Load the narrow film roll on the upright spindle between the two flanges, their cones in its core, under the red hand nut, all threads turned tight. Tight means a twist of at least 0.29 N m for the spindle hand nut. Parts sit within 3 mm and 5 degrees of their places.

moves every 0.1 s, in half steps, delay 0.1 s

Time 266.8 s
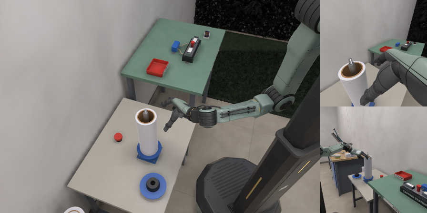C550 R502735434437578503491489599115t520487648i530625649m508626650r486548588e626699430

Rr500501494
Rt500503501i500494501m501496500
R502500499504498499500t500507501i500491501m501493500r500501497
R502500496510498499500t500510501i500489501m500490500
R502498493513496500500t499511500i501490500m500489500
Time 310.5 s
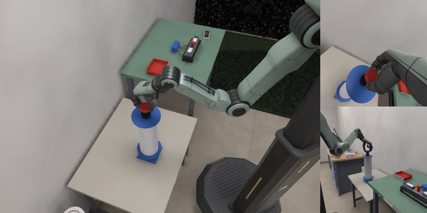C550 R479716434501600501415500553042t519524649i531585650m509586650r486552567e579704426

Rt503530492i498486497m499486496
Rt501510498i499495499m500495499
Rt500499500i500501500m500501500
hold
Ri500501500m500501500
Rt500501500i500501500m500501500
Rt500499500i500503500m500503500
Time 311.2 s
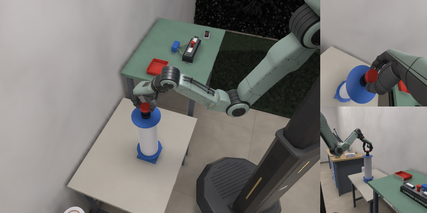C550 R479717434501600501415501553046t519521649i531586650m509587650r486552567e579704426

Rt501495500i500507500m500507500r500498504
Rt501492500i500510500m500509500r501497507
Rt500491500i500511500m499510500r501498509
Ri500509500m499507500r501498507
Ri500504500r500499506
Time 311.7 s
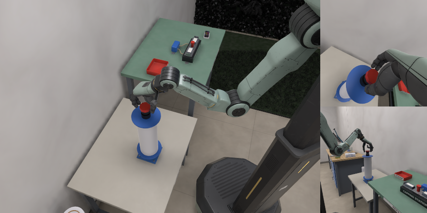C550 R479717434501600501415501553065t519513649i531598650m509598650r487549575e579704426

Rt500499500
hold
R496500501
R470498502500498500500
R443498504500496500500
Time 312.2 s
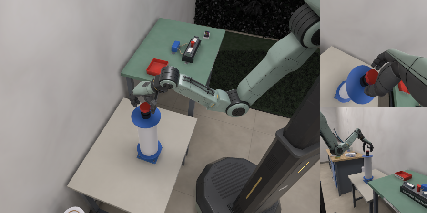C550 R476717434501600501415501553070t519511649i531600650m508600650r487548579e577703426

R441498506500496500500
R453498507498496501500t501508500
R463500519t498513500
R472500532500496503500t496515500
R487500540501494502500t492514500
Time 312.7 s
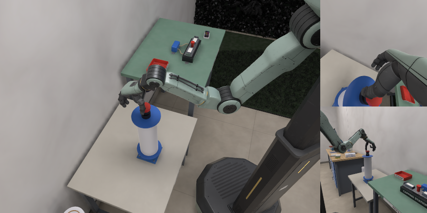C550 R465717435502600500414502550076t528506648i531600650m508600650r487548579e569698427

R500500543500494500500t488510500
R517502541500494500500t486503500
R530504532500492500500t487496499
R537504515t490491500
R540504500501494502500t494488500
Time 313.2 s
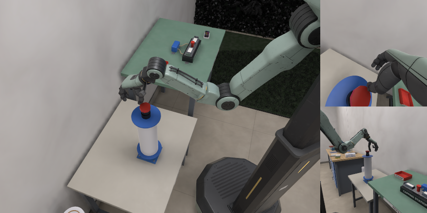C550 R466716445502600500411501546057t516525648i531600650m508600650r487548579e569699431

R536504487500494500500t499486500
R532504475500496500500t503485500
R520502465500496500500t506487501
R509502458500496500500t510490501
R493502456500496500500t513496502
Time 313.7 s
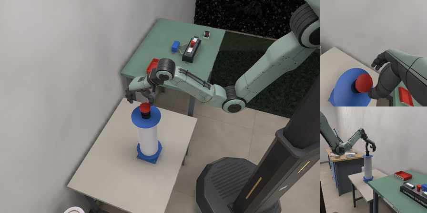C550 R474717440501600500409501542075t507507647i531600650m508600650r487548579e576702430

R479500463500496500500t515501502
R468500475t515506501
R461502489498498501500t511512501
R461502504498496501500t506514501
R466500516500496500500t500514500
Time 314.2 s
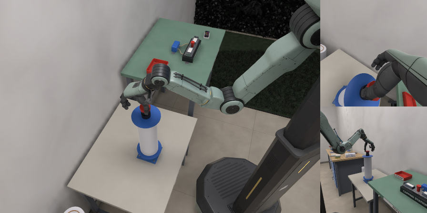C550 R467717433501600500408501538079t527502648i531600650m508600650r487548579e573700427

R477500528500496500500t497513500
R486500536500496503500t495510500
R503502540500494503500t493505500
R517502538500494500500t490500500
R531504529500494500500t488495500
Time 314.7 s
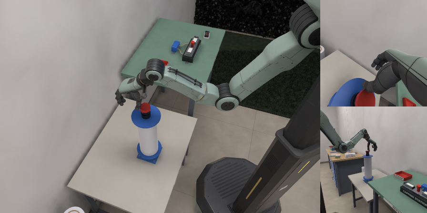C550 R463717440501600500406501535058t531523648i531600650m508600650r487548579e569698430

R540504516500494500500t486489501
R544506499500494500500t488484501
R541506483500494500500t493480501
R532506470500496500500t500480500
R520504462500496500500t505484500
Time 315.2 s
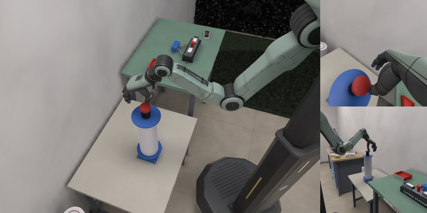C550 R472717441501600500405501531070t507512648i531600650m508600650r487548579e576702432

R505502456500496500500t509491500
R490502458500496500500t512497501
R480500467500496500500t513503501
R468500478500496500500t513507501
R460502490t509511501
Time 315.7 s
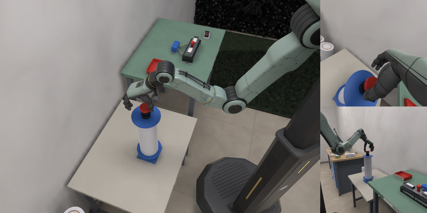C550 R471717432501600500404501526083t520498648i531600650m508600650r487548579e576702429

R459502504498496501500t503513500
R466500519t498514500
R478500530500496500500t495513500
R492500539501494502500t493510500
R505502543t491504501
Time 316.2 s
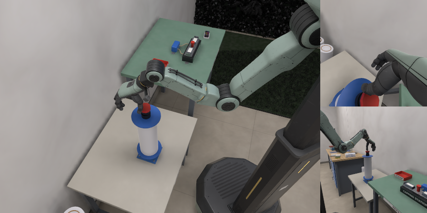C550 R462717435501600500403501523062t531519648i531600650m508600650r487548579e569698431

R520504538500494500500t488498501
R532504528500494500500t486492501
R542506512500494500500t487486500
R543506497500494500500t491482500
R538504480500494500500t498480500
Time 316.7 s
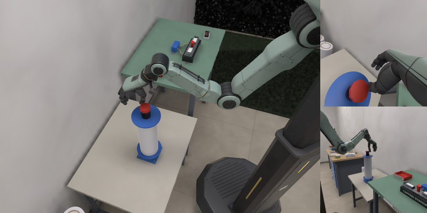C550 R469717442501600500402501519061t511520648i531600650m508600650r487548579e574701433

R531504468500494500500t503484500
R518502460t508489500
R504502459500496500500t511495501
R489500459500496500500t513500501
R476500466498496501500t513505501
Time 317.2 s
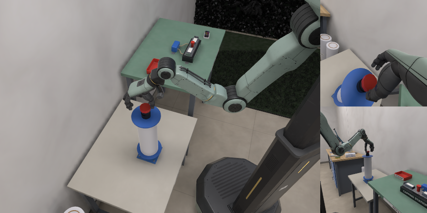C550 R473718433501600500401501514082t514499648i531600650m508600650r487548579e577703430

R463502479t511510501
R459502493500498500500t504513501
R463500509500496500500t499514501
R469500522498494501500t496514500
R481500533t494512500
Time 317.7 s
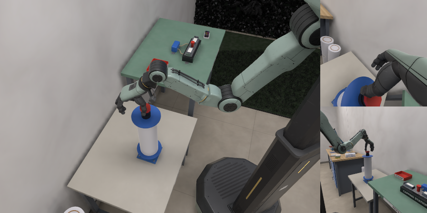C550 R463718430501600499401501511070t531511649i531600650m508600650r487548579e570699430

R493502541501494502500t491506500
R507502542t489500500
R521504537500494500500t486494500
R534504524500494500500t486488500
R542504512500494500500t489484500
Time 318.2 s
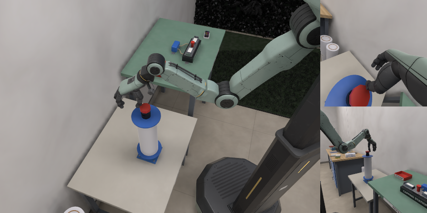C550 R464717440501600500400501507055t517526647i531600650m508600650r487548579e571699434

R543506495500494500500t495481500
R538504480500494500500t501482500
R528502468500496500500t505486500
R516502460500496500500t509492501
R503502458500496500500t512498502
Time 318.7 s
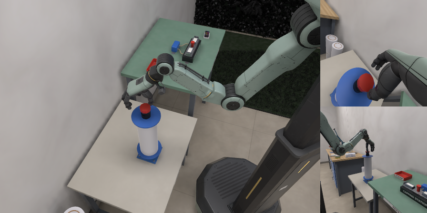C550 R472718436500600500400500503077t507504647i531600650m508600650r487548579e577702433

R497500463497496500500t515502502
R517500486t519506502
R540498510500502500500t515511501
R536498517t507511501
Rt498506500
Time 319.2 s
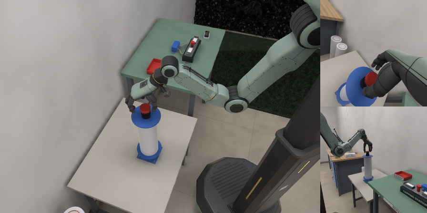C550 R478718433500600500400500500073t526508649i531600650m508600650r487548579e582705432

Rt494503500
R499502498
hold
hold
Rt499503500i500496500m500496500
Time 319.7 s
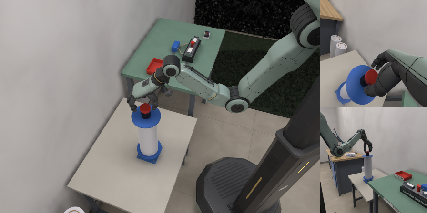C550 R478718434501600499400501500070t520512649i531600650m508600650r487548579e582705432

Rt500505500i500495500m500495500
Rt500505500i500495500m500494499
Rt500504500i500495500m500494499
Rt500504500i500495500m500495500
Rt500504500i500495500m500495500
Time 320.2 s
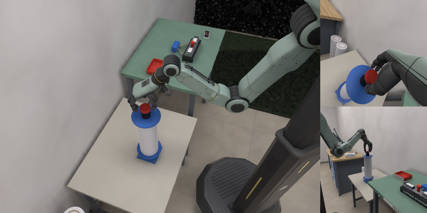C550 R478718434501600499400501500058t520517649i531594650m508593649r487548579e582705432

Rt500504500i500495500m500496500
Rt500504500i500495500m500495500
Rt500504500i500495500m500495500
Rt500499500i500495500m500495500
Ri500495500m500495500
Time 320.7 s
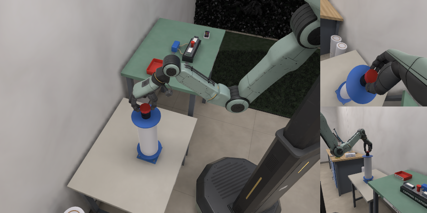C550 R479718434501600499400501500047t520520649i531586650m508586650r487548579e582705432

Rt500507499i500498499m500498499
Rt501523496i499492498m500492497r500501498
Rt503537491i498486496m500486495r500500496
Rt503539489i498483496m499484494
Rt503539489i498481496m499482494r500500497
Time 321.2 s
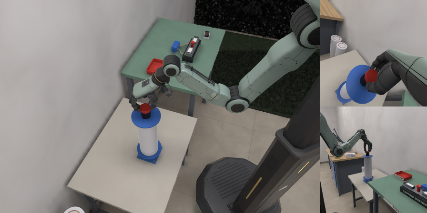C550 R479718434501600499400501500042t520523648i531585649m508584649r487548577e582705432

Ri498481495r500500497
Rr500500497
Rt504539488r500501497
R500500500500502500500r500501497
R500500500500504500500
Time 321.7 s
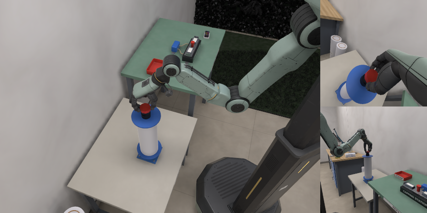C550 R479718434501600499400501501042t519523649i531584650m507584650r487549572e582705432

R500500500500512500500r500501497
R498500501500520500500
R498500501500526500500
R498500501500534500500t508539488r500502498
R500500503502540499500
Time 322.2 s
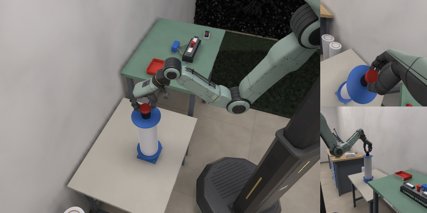C550 R479718434500600499402501521041t514523648i532583650m508584650r486551568e582705430

R500500503502542499500
R500500503502544499500t512539488
R500500503502544499500
R500500503500544500500
R500500503500544500500t515539488i496482495m499482493
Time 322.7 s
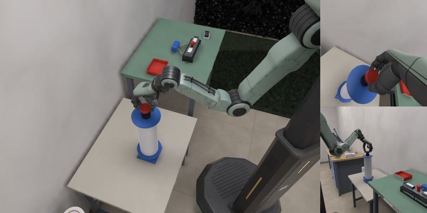C550 R479718434501600499415501553041t513524648i532583649m508584650r486552567e581704427

R500498500502544499500
R500500500502542499500
R497500500502542499500
R498498501502542499500
R500500500500538500500
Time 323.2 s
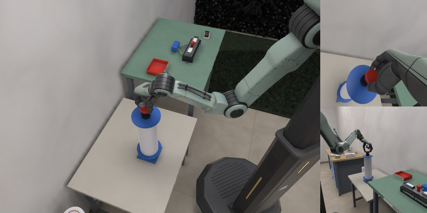C550 R479718434500600500442500582041t515524648i532584650m507584650r486552567e575702423

R500500500500532500500t515539488m500482493
R501498502500526497500
R500498500500518497500
R500500500500512500500t518539488
hold
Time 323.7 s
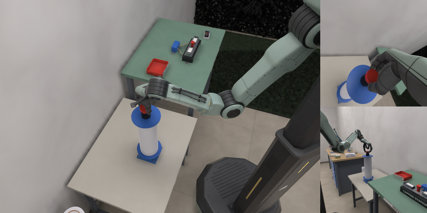C550 R479718434500600500461500592041t513524648i532583650m508584650r486552567e571699420

Rt519539488
hold
Rt519539487i496481494
Rt510521496i498490498m500490497
Rt499500500i500499500m500500501
